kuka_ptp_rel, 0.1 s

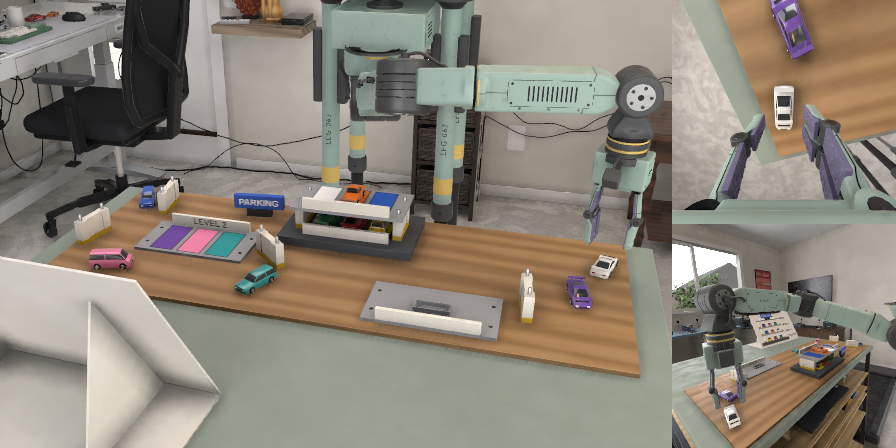R joints -15 109 -92 81 -71 91 113, 539 484 76, 0 0 -100, -29 -96 0, 48. Torso joints 619. Base. Camera 1725 356 646, -86 -26 -45, -28 96 -1

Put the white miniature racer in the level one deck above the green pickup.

PTP_REL {A1 0.03, A2 -0.47, A3 -0.39, A4 0.34, A5 -0.39, A6 -0.54, A7 0.16}
